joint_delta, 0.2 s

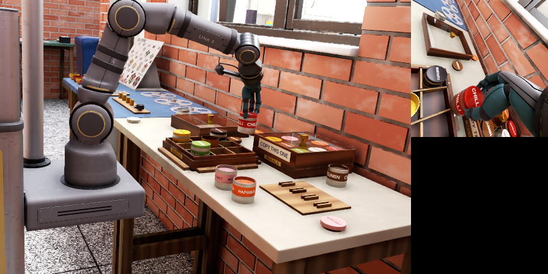R joints 16 9 1 97 35 55 -67, 507 -29 938, 1 0 -100, 81 59 0, 44, tips 13 10 104, 19 67 105, 3 66 106. Torso joints 400. Base. Camera -203 -1074 1175, 47 85 -25, 88 -46 9

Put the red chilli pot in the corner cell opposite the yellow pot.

R544467480570533529385485t503528494i498482496m501489498 B500500500
